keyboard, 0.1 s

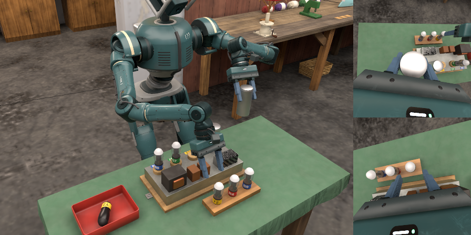R 133 733 792, 24 91 -35, -84 0 -55, 55. L 279 598 1059, 17 77 -61, -96 0 -27, 50. Base. Camera 879, 1 55 84, 100 -1 0

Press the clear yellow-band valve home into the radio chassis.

R> d2 f1 w1 L> x10
